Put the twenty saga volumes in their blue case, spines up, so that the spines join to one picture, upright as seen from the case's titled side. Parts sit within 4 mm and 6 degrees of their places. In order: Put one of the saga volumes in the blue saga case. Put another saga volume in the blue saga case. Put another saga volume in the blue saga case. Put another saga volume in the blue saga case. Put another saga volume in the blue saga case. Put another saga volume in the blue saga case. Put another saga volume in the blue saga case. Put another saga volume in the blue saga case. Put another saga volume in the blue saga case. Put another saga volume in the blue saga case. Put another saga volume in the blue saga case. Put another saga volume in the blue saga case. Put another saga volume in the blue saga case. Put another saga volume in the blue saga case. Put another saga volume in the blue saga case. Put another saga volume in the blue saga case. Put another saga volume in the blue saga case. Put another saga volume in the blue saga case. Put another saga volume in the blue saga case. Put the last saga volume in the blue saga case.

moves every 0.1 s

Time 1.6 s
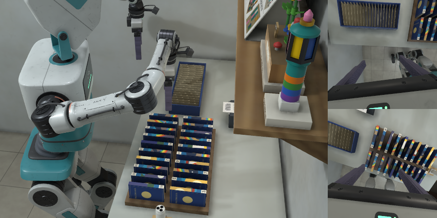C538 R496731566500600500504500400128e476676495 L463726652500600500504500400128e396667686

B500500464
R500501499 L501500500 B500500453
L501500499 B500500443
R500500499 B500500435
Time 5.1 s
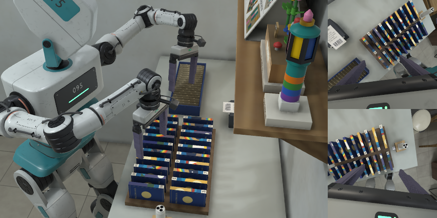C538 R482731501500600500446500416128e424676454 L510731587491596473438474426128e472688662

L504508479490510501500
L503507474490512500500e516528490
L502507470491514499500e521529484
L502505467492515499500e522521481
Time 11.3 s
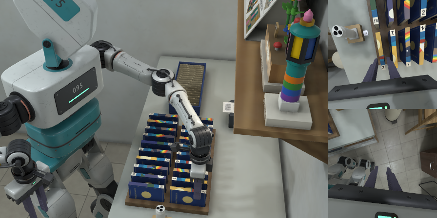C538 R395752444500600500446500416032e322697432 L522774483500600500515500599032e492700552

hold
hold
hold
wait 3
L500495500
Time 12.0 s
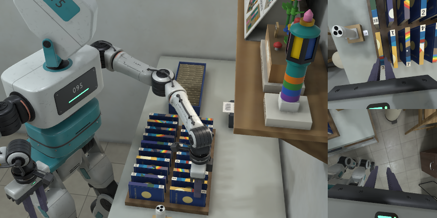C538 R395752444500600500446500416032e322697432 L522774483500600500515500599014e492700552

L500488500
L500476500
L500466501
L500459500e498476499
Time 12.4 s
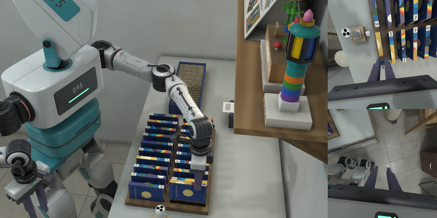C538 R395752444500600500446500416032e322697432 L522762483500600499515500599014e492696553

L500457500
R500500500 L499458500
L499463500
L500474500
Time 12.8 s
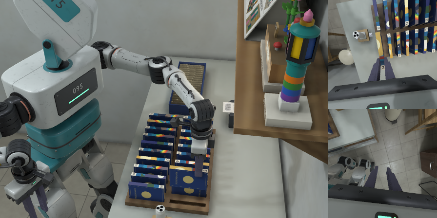C538 R395752444500600500445500416032e322697431 L522745483500600500515500599014e490687551

L500484501
L500493500
hold
hold
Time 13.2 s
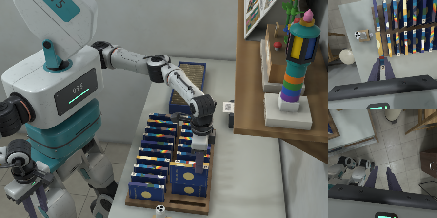C538 R395752444500600500446500416032e322697431 L522743483500600500515500599014e489685550

hold
B500500505
B500500519
L500499501 B500500537
L501499502 B500500551
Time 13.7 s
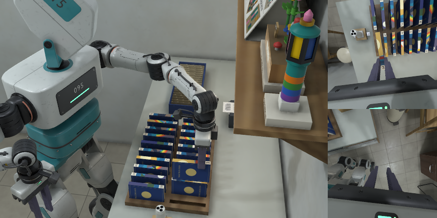C538 R401752445500600500450500413032e329697428 L525743491500600500510500600014e489685556

R502500501 L501500502 B500500556
R501500500 L500500501 B500500552
B500500540
B500500521
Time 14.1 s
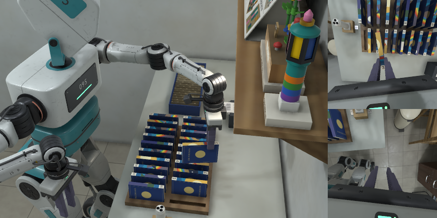C538 R418752449500600500464500407032e349697421 L534743513500600499494501600014e488685573

R499500500 L499499499
R498500499 L499499498
hold
L500500500
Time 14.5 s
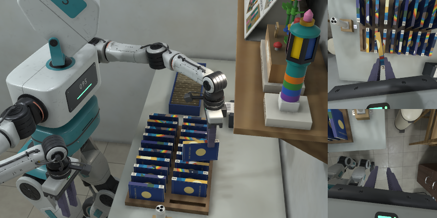C538 R418752449500600500465500406032e350697421 L534743514500600500493500600014e488685573

R501500501
hold
hold
L500500501
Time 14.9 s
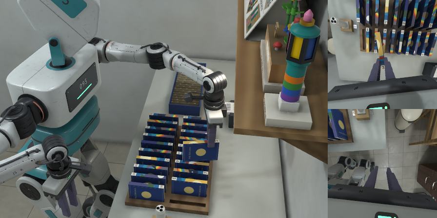C538 R419752449500600500465500406032e350697421 L534743514500600500493500600014e488685573

L499500507500497500500
L499499515500493500500
L498499528500488501500
L496499541500482501500
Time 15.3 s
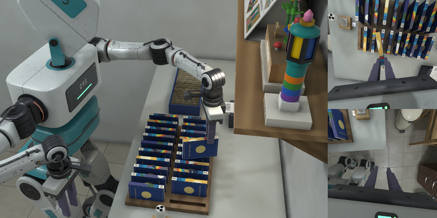C538 R419752449500600500465500406032e350697421 L534743521501600500483500599014e491684583

L495500554500477501500e513497564
L494499563500473501500e507497570
L494499566500471501500e501499568
L494500566500471501500e495501564
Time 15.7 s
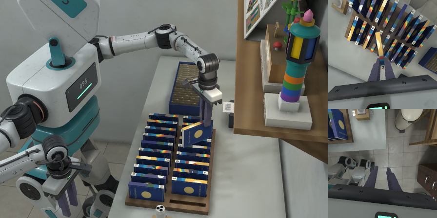C538 R419752449500600500465500406032e350697421 L531743546501600499447501585014e495684612

L494500566501471502500e489501560
L494500567501471501500e485502557
L494499567500471501500e481504555
L495500566500471501500e476505553
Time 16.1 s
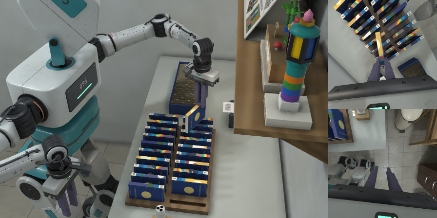C538 R419752449500600500465500406032e350697421 L529743575501600500416501554014e488685639

L495500566501471501500e474506547
L494499566501471501500e472507543
L494499565500471501500e469509541
L495500565500471500500e469510536
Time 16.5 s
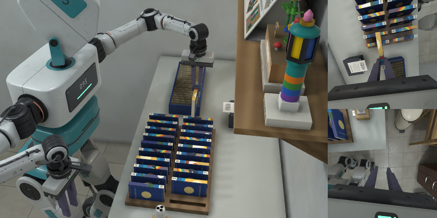C538 R419752449500600500465500406032e350697421 L526743604500600500401500513014e476688658

L495500565501471500500e469509531
L494500566501472501500e467508528
L495500566500472501500
L495499565500471500500
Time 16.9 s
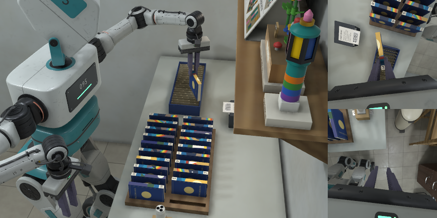C538 R418752449500600500465500406032e350697421 L524743633500600500405499470014e461692671

L495499565501471500500
L494500565501472500500
L494500565501472500500
L495500566501471500500
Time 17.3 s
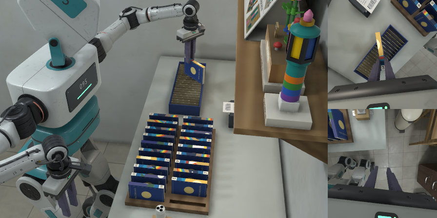C538 R419752449500600500465500406032e350697421 L521743661500600500426500432014e451697677

L495500566501471500500
L495499565501472500500
L495499562501473499500
L496500558501475499500
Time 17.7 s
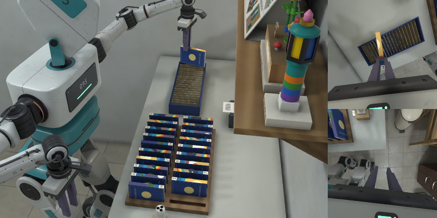C538 R419752449500600500465500406032e350697421 L518743689499600499462499408014e448697679

L498501547501480500500
L499503533502485500500
L500510519502492499500
L501518508501497499500
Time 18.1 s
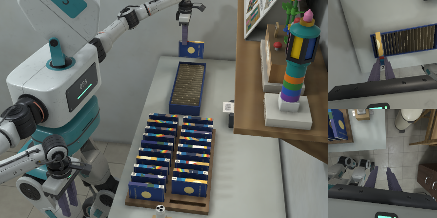C538 R419752449500600500465500406032e350697421 L517745705499600500485500401014e449697678

L501526502
L501529500500500500500
L501523499
L501514499
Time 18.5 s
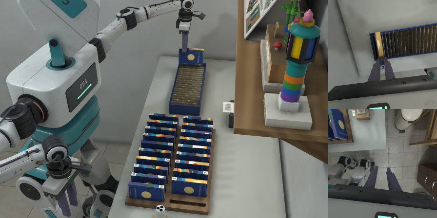C538 R419752449500600500465500406032e350697420 L517756705499600501485501401014e448698679

L500506500
hold
hold
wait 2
L500499499
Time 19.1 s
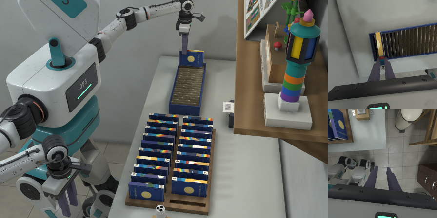C538 R419752449500600500465500406032e350697420 L517758705500600501485501401014e447698679

L501500499
L501501499
L501502498500500499500
L500503498
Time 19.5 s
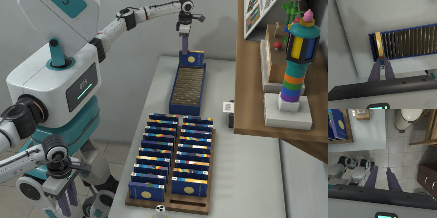C538 R419752449500600500465500406032e350697420 L517759705500600501485501401014e447698679

L500504500
L500505500
L500506500
L500507500
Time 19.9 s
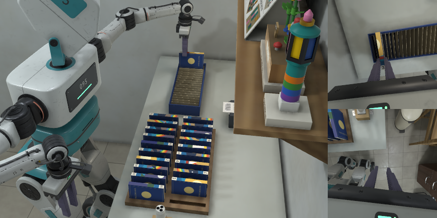C538 R419752449500600500465500406032e350697420 L517761705500600501485501401014e446698679

L500507500
L500505500
L499503500
hold
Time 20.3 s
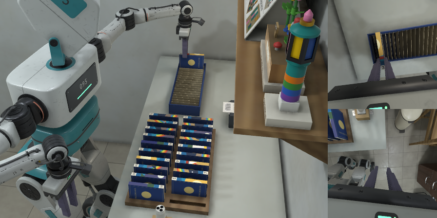C538 R419752449500600500465500406032e350697420 L518763705501600501485501401014e446699679

hold
L500508500
L500517500
L500520500
